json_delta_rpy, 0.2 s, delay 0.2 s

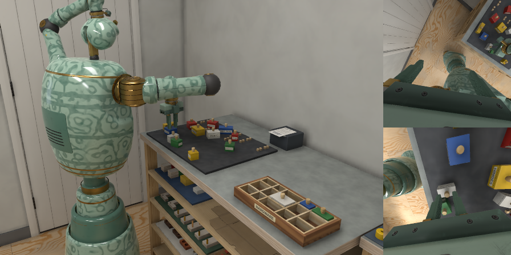R 396 -124 94, 1 -1 -100, 98 -21 1, 26. L 287 240 485, 10 0 -100, 0 -100 0, 110. Base. Camera -788 -1243 680, 72 60 -34, 64 -77 -1

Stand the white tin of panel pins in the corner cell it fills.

{"right": {"position": {"x": -1.1, "y": -1.9, "z": -14.3}, "rotation": {"roll": 0.0, "pitch": 0.0, "yaw": -0.2}}}
